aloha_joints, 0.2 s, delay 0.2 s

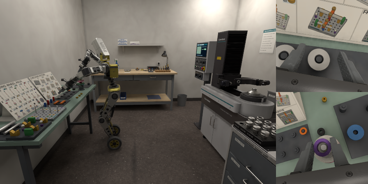R joints 129 19 -101 122 -91 87 113, 388 -44 220, 57 -12 -81, -22 -98 0, 32. L joints 95 60 -119 109 -149 35 73, 554 253 32, 75 -17 -65, -22 -98 0, 66. Torso joints 407. Base. Camera -49 2057 501, -16 -95 -27, -99 17 0
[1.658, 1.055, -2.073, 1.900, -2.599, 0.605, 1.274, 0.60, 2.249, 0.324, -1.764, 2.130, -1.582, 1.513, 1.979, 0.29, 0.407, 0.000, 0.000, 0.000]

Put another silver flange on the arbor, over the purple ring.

[1.544, 1.033, -2.034, 1.853, -2.713, 0.583, 1.342, 0.60, 2.165, 0.294, -1.847, 2.184, -1.709, 1.470, 2.084, 0.21, 0.407, 0.000, 0.000, 0.000]
